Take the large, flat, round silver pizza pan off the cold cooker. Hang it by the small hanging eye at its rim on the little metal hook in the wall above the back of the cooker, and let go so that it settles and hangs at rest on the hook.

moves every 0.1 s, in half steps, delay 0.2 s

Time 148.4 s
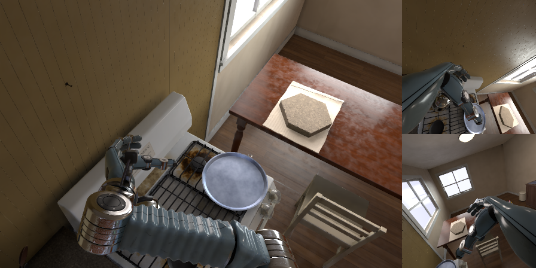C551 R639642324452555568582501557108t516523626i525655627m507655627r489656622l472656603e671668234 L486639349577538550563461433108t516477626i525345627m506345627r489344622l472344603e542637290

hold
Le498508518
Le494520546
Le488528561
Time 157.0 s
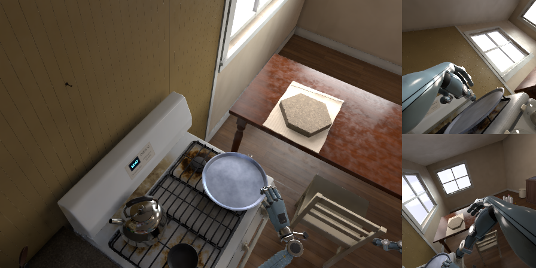C551 R639679325452555568582501557108t516523626i525655627m507655627r489656622l472656603e672714252 L604807410476569568523572435027t517427628i525384627m506384627r489383622l482445564e561811310

L490550490517498506500t500501500l499499498e490506500
L489554493515498505500l499499498e501504496
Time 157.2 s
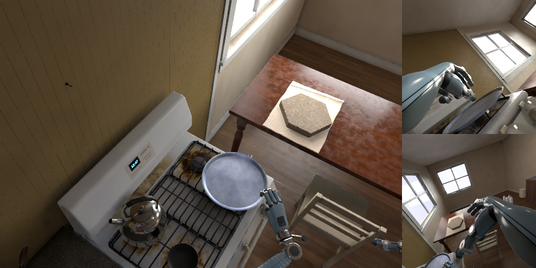C551 R639679324452555568582501557108t516523626i525655627m507655627r489656622l472656603e672713252 L603811409475565571521576438028t517428628i525384627m506384627r489383622l482445561e559812310

R500500498 L488552497515500505500l499499498e509498498
L484544507513500505500t500499500l499499498
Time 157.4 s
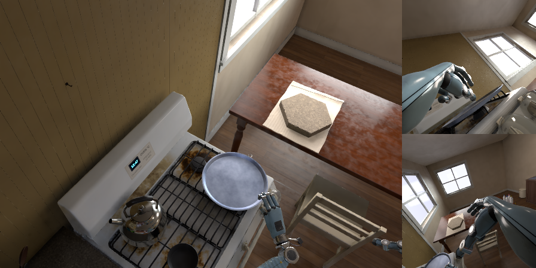C551 R639679325452555568582501557108t516523626i525655627m507655627r489656622l472656603e672714252 L602817408473560575520580444027t517428628i525384627m506384627r489383622l482444560e558812310

L481536522511500505500l499499498
L478524532l500499498
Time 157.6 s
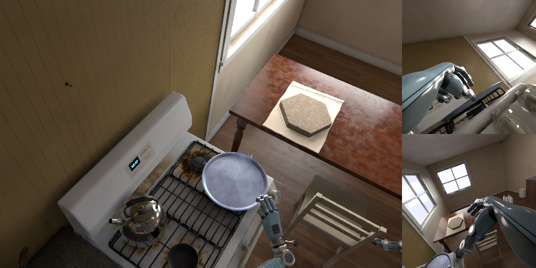C551 R640679324452555568582501557108t516523626i525655627m507655627r489656622l472656603e672714252 L600822408472554579518584449028t517429628i525384627m506384627r489383622l481443558e559812310

L478512532502500500500t500501500l500499499
L479506528
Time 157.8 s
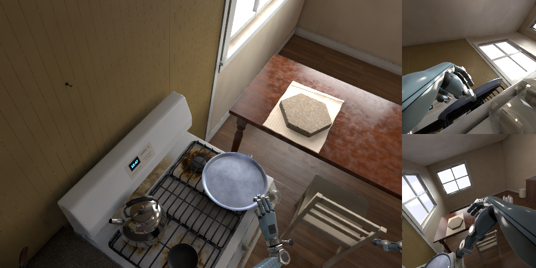C551 R639679324452555568582501557108t516523626i525655627m507655627r489656622l472656603e672714252 L598826411471550581517586452027t517428628i525384627m506384627r489383622l480443557e561810311

L485504521500500500500
L493502513t500499500
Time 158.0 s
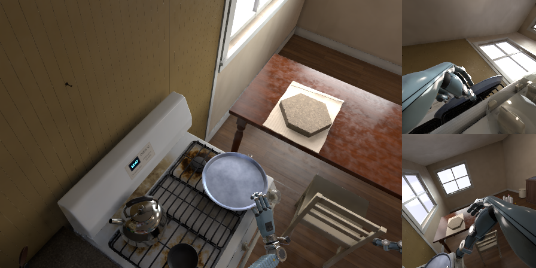C551 R640679324452555568582501557108t516523626i525655627m507655627r489656622l472656603e672714252 L595827415471550582517587453027t517428628i525384627m506384627r489383622l481442556e563808313

L499500506t500498500
hold
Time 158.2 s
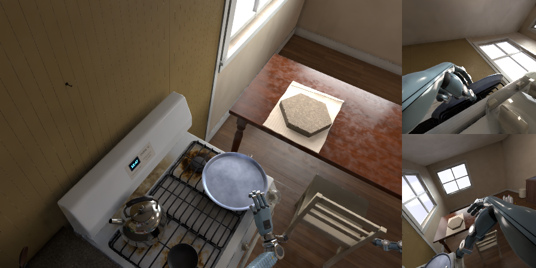C551 R639679324452555568582501557108t516523626i525655627m507655627r489656622l472656603e672714252 L594827417471550582516587453028t517429628i525384627m506384627r489383622l481442556e564806314

Lt500501500
Lt500503500i500503500m500502500r500503500l500500505
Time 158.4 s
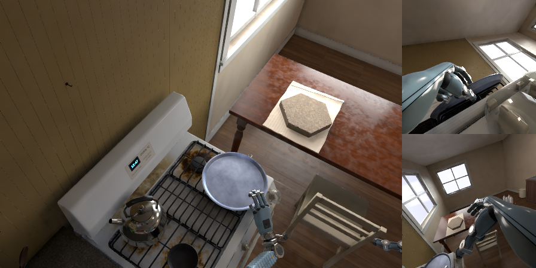C551 R640679324452555568582501557108t516523626i525655627m507655627r489656622l472656603e672714252 L594827417471550582517587453027t517427628i525384627m506384627r489383622l481442556e565805315

Lt501493499i501509499m501508500r500508500l499500505
Lt502491498i501510499m501509499l499500505
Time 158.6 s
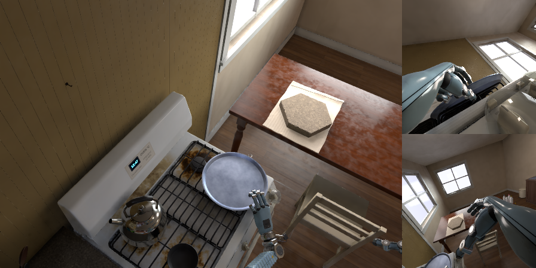C551 R639679324452555568582501557108t516523626i525655627m507655627r489656622l472656603e672714252 L594827417471550582517587453027t517428628i525384627m506384627r489383622l481442557e565805315

L498500500t502490497i500510498m500508498r500507500l499500505
Lt503484494i499509498m499508499r500507500l499499505
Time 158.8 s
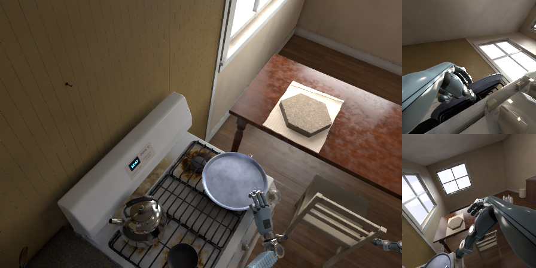C551 R640679324452555568582501557108t516523626i525655627m507655627r489656622l472656603e672714252 L594827417471550582517587453019t518425627i525390627m507389627r489388622l480442561e565805315

Lt502484493i499509497m499507499r500507500l499499505
Li499509498m500507500r500507500l500499505
